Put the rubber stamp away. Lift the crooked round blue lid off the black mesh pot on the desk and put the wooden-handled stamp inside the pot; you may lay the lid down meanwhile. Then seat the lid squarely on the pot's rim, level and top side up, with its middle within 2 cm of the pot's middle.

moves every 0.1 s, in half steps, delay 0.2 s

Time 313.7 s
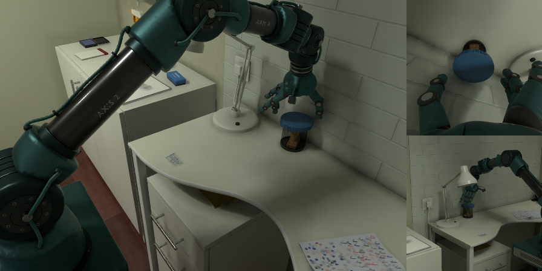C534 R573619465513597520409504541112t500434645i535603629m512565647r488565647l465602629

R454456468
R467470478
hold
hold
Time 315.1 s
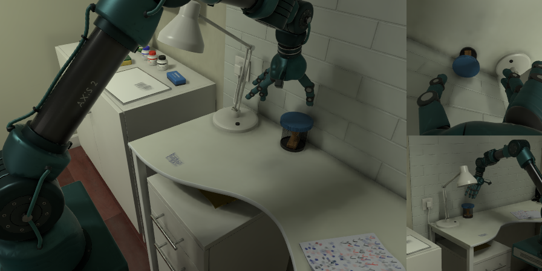C534 R561605456513597520409504541113t500434645i535603629m512565647r488565647l465602629

done
